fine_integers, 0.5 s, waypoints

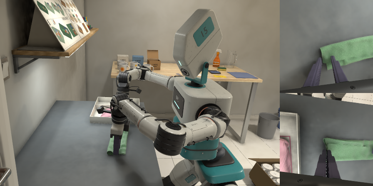R 417 -103 34, 5 29 -96, 16 94 29, 3. L 439 125 29, 4 -20 -98, -18 -97 19, 30. Base. Camera 451 1064 632, -10 -94 -33, -99 9 5
41698,-10256,3355,2549,30672,4615,293,43865,12454,2921,29304,-2544,855,2964,0,0,0

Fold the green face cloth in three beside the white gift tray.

41701,-10257,3352,2547,30670,4618,356,43955,12332,3738,29686,-2459,755,4164,-5,1,0
